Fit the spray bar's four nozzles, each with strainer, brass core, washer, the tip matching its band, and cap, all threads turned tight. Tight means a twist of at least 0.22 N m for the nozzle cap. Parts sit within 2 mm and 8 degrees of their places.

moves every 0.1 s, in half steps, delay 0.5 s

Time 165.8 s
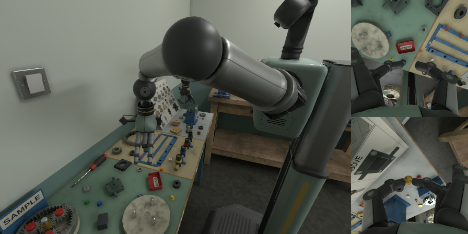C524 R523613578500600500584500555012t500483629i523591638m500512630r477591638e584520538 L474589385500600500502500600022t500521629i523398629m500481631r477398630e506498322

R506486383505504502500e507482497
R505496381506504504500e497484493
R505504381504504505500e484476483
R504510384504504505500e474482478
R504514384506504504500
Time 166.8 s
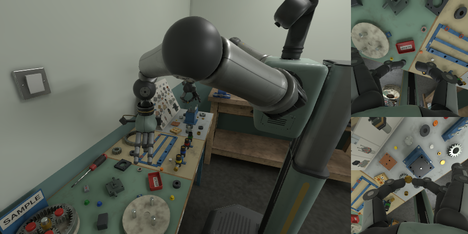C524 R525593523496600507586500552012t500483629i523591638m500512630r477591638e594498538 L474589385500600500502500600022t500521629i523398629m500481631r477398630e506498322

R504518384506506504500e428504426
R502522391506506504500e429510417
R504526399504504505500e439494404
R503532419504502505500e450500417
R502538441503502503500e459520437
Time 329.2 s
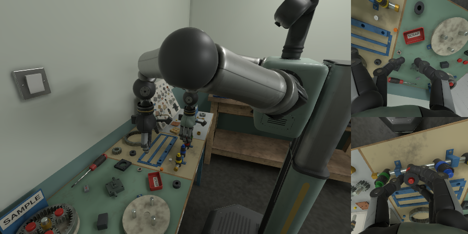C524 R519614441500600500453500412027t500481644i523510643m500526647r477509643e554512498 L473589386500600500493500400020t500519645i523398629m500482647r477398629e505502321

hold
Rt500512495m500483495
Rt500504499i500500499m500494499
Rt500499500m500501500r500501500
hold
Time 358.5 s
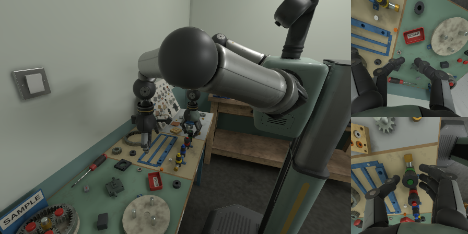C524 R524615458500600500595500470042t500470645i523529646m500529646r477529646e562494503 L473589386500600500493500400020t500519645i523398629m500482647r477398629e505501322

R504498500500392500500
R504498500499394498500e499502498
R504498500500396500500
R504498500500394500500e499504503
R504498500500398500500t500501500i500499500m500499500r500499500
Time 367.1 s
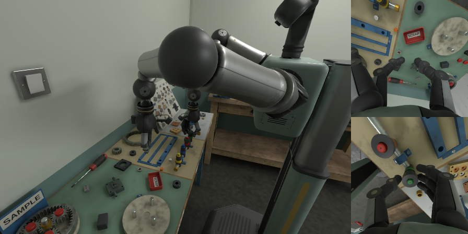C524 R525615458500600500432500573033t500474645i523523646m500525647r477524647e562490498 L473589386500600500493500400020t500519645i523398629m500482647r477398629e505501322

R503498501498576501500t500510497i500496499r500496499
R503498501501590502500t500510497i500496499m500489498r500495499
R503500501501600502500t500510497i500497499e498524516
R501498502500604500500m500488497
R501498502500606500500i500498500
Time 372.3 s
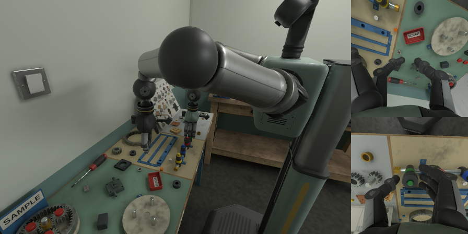C524 R525615458500600500487500401043t500469645i523528646m500530647r477529647e561505510 L473589386500600500493500400020t500519645i523398629m500482647r477398629e505501321

R504498498500390500500e499474472
R502498499500394500500
R502498499500394500500
R502498499502390499500e498488484
R504498498502394499500
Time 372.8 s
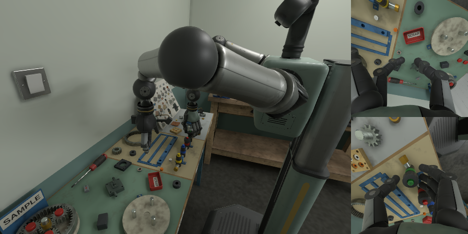C524 R524615458500600500578500437043t500469645i523528646m500529647r477529647e561497505 L473589386500600500493500400020t500519645i523398629m500482647r477398629e505501322

R504500500499392498500e498498496
R504500500499390498500e498502501
R504498498500392500500e499506503
R504498498500392500500
R506498500499394498500e498504501
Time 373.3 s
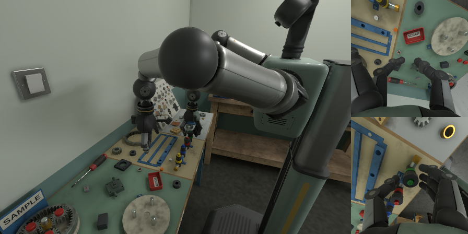C524 R524615457500600500594500533043t500469645i523528646m500529647r477529647e561491499 L473589386500600500493500400020t500519645i523398629m500482647r477398629e505501321

R504498500500392500500e499504503
R505500502500394500500e498506505
R505498502502404499500
R503498501500418500500
R503498501500442500500
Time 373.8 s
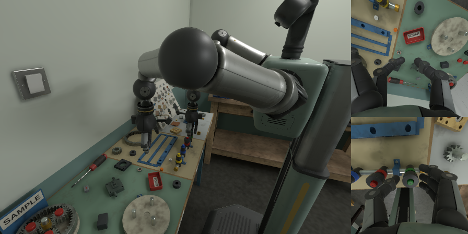C524 R524615457500600500520500598043t500469645i523528646m500529647r477529647e561490498 L473589386500600500493500400020t500519645i523398629m500482647r477398629e505501322

R503498501500462500500
R503498501500480500500
R503500501500494500500
hold
R503498501500500500500
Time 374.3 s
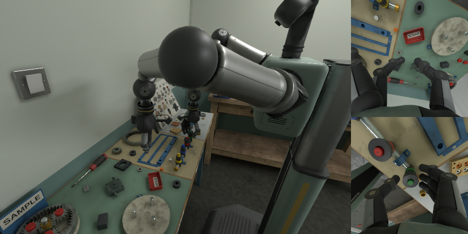C524 R525615457500600500438500578043t500469645i523528646m500529647r477529647e561489497 L473589386500600500493500400020t500519645i523398629m500482647r477398629e505501322

Rt500501500i500499500m500499500r500499500
Rt500505500i500496500m500495500r500495500
Rt500508500i500493500m500492500r500492500
R503498501500502500500t500511500i500490500m500489500r500489500
R503500501500506500500t500501500i500501500m500499500r500500499
R504500498500514500500t500504498i500500499m500497498r500500499
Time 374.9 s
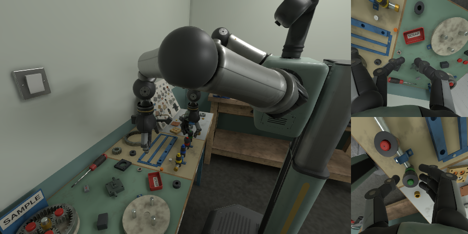C524 R525615457500600500428500569043t500469645i523528646m500529647r477529647e561488496 L473589386500600500493500400020t500519645i523398629m500482647r477398629e505501322

R504500498500526500500t500511495i500498498m500493497r500498498
R504498498498548501500t500518492i500492497m500489496r500492497
R503498501499568503500r500493498
R501498502501586502500t500516494i500492498m500485496r500492498
R501498502500600500500t500515495i500495500m500484496
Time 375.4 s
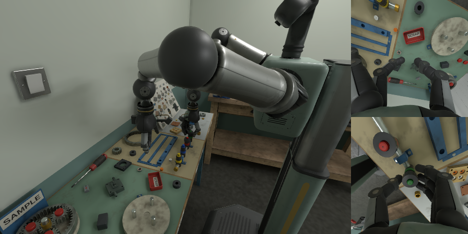C524 R525615457500600500430500572032t500476645i523522646m500525648r477521646e561488496 L473589386500600500493500400020t500519645i523398629m500482647r477398629e505501322

R502498504500608500500m500483496r500496500
R502498504501610502500t500515495i500498500m500482495
R502498504501610502500t500516494i500498499r500498500e499526520
R503498503498610501500i500498500m500481495r500498500
R503498503500612500500i500498500
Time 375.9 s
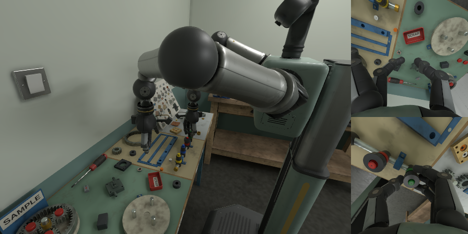C524 R525616457500600500483500598028t500480643i523515643m500526647r477514643e561492500 L473589386500600500493500400020t500519645i523398629m500482647r477398629e505501321

R504498505500612500500t500517494i500498500m500480495
R505498502501610502500r500498500e500526515
R505498502501610502500
R507498501499610503500
R507498501498608501500
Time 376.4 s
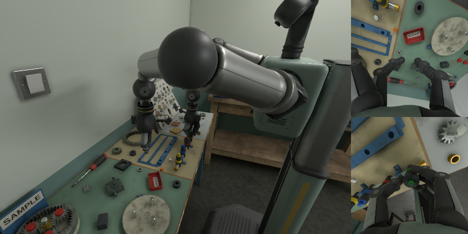C524 R524616457500600500576500565028t500481643i523512643m500526647r477511643e561500506 L473589386500600500493500400020t500519645i523398629m500482647r477398629e505501322

R506498500500608500500e499522509
R506500500500610500500
R506498498499594503500
R506498498499574503500
R506498498500558500500e497502497
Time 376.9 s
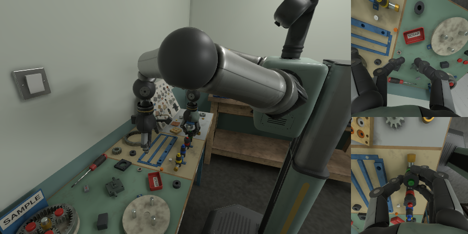C524 R524616458499600500595500468027t500480644i523511643m500525647r477510644e561508511 L473589386500600500493500400020t500519645i523398629m500482647r477398629e505501321

R505498496500542500500e495484489
R505498496500536500500t500519492i500498499m500479493r500498499
R505498496498536501500
R505498496498536501500e500504500
R505498496500536500500
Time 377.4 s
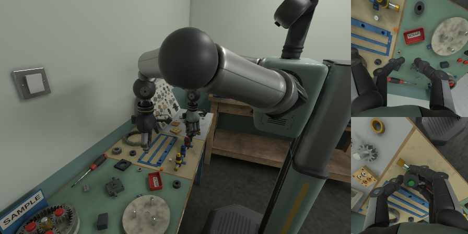C524 R524616459500600500536500407027t500480644i523510643m500525647r477510644e562514515 L473589386500600500493500400020t500519645i523398629m500482647r477398629e505501321

R505498496500536500500
R503498497501536502500
R503498497499536503500e498498496
R503498497498536501500e499482492
R503498497500536500500
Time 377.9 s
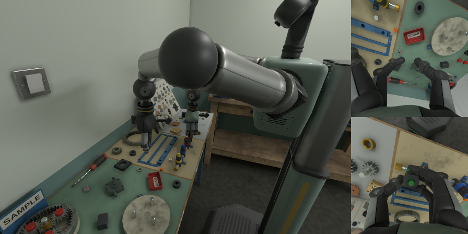C524 R525616459500600500501500400027t500480644i523509643m500525647r477509644e562513514 L473589386500600500493500400020t500519645i523398629m500482647r477398629e505501321

R502498495500536500500
R502498495498528501500
R503498497498518501500
R503498497500514500500
R502498495501514502500
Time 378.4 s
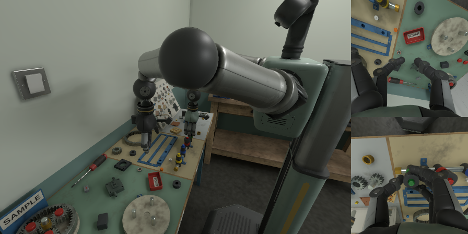C524 R525616459500600500467500406027t500481644i523509643m500526647r477509644e562513514 L473589386500600500493500400020t500519645i523398629m500482647r477398629e505502321

R500498496501512502500
R501498497498512501500
R501498497498512501500
R500498496500512500500
R500496496500512500500
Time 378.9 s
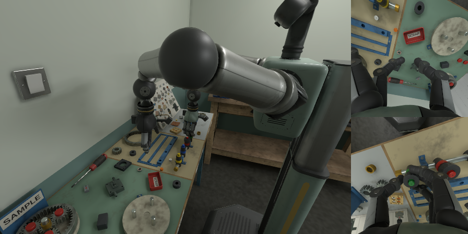C524 R525616459500600500448501415027t500481644i523508642m500525647r477510644e562514514 L473589386500600500493500400020t500519645i523398629m500482647r477398629e505502321

R500496496498514501500t500518493i500501501m500479493r500497499e498494496
R501498497499514503500
R501498497501512502500e498492494
R500496496500512500500
R503498501500496500500
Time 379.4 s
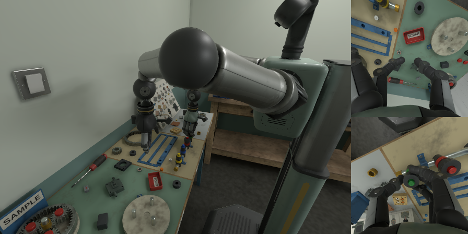C524 R525616459501600501439501421027t500481644i523508642m500525647r477510644e561515514 L473589386500600500493500400020t500519645i523398629m500482647r477398629e505502321

hold
hold
hold
hold
R502498499500508500500t500516494r500499500
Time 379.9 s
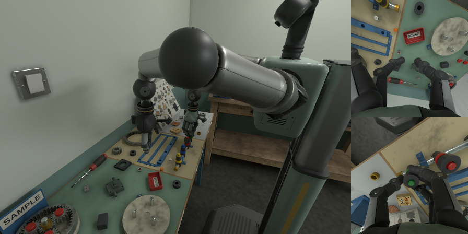C524 R525616459501600501431501427027t500481644i523508643m500525647r477509643e561513514 L473589386500600500493500400020t500519645i523398629m500482647r477398629e505501321

R502498499500516500500
R502498499499518503500
R502498499499516503500t500515494r500499499e500498500
R502498499500510500500i500502501m500479494
R502498499500506500500
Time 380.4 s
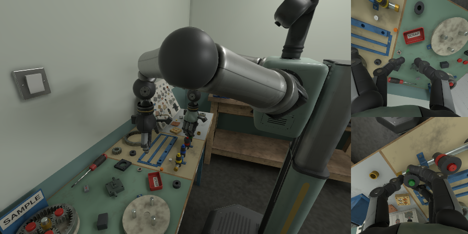C524 R525616459500600501434501425027t500481644i523509643m500526647r477509643e562513514 L473589386500600500493500400020t500519645i523398629m500482647r477398629e505501321

Rr500500499
hold
Rt500511496m500484495r500500501
Rt500504499i500499500m500494499r500500501
Rt500499500i500500499m500501500
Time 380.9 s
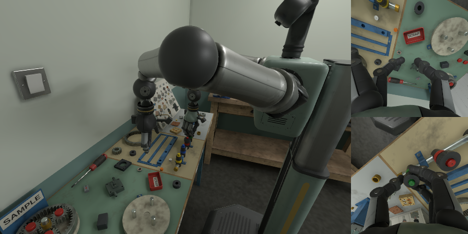C524 R525616459500600501425501433027t500481644i523508643m500526647r477509643e561513514 L473589386500600500493500400020t500519645i523398629m500482647r477398629e505501321

Ri500501500r500501500
R503500501t500499500m500501500
Ri500502501m500501500r500502500
Rt500498500i500504501m500503500r500504500
Rt500493499i500513501m500506499r500513501
Rt500489500i500519502m500506499r500520502
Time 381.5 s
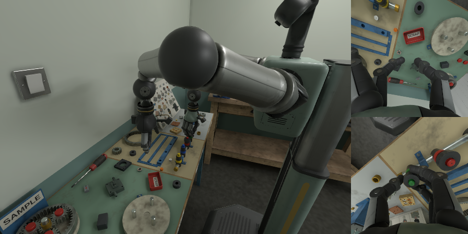C524 R525616459500600500425500434030t500479645i523509643m500527648r477509644e562513514 L473589386500600500493500400020t500519645i523398629m500482647r477398629e505501321

Rt500491500i500515502m500503499r500518502
R503498501t500495501m500500499r500510502
Rm500498499r500503501
Rm500497500
Rm500497500
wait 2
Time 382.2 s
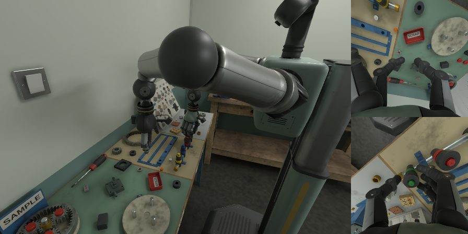C524 R525616459500600500425500434045t500471645i523525645m500533647r477526645e562513514 L473589386500600500493500400020t500519645i523398629m500482647r477398629e505501321

Lt500503502i500501501m500497501r500501502
Lt500516505i500507506m500484504r500508507
Lt500536505i500518512m500464504r500518513
Lt500546501i500525515m500458501r500524515
Lt500543497i500522512m500458496r500522512
Lt500528495
Lt500518495m500485496
hold
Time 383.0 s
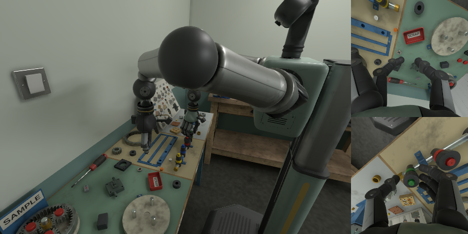C524 R525616459500600500425500434043t500469645i523528646m500529647r477529646e562513514 L473589386500600500493500400026t500523646i523399631m500478648r477399630e505501321

hold
R503478501 L500500504t500499499i500504501m500503500r500504501
R503456503 L498504510t500494499i500508500m500506499r500508500
R509442516e519444505 L494508516t500490500i500511500m500510500r500510500
R519438535e535430518 L491512521t500489500i500511500m500510500r500511500
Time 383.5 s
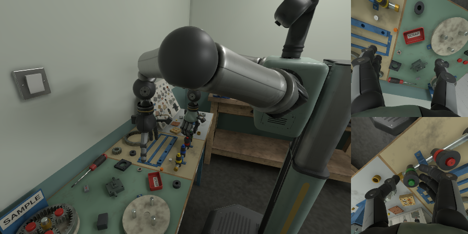C524 R525616459500600500425500434043t500469645i523528646m500529647r477529646e562513514 L473589386500600500493500400125t500571647i523425646m500428647r477425646e505501321

R532446567e555450544 L488516524t500490500i500510500m500511500r500510500
R543460595e573470567 L484520530t500492500i500510500m500511500r500511500
R548476606 L482524535t500494500i500511500m500511500r500511500
R549482607 L479526537t500494500i500511500m500511500r500511500
R549482607 L477528538t500494499i500511500m500511500r500511500
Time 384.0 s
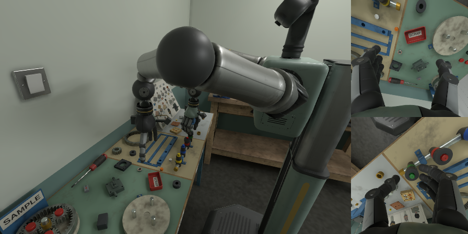C524 R526608460500600500425500434043t500469645i523528646m500529647r477529646e564507515 L472591388500600500493500400119t500570645i523433647m500433647r477433647e503501324

R548482606 L477528538t500493499i500511500m500511500r500511500
R548482606e590498545 L479526537t500492499i500511500m500512500r500511500
R549482607e591498538 L479526539t500491500i500512500m500512500r500512500
R549482607e589504532 L479526539t500490500i500512500m500512500r500512500
R549484607e584510526 L477528538t500490500i500505500m500505500r500505500
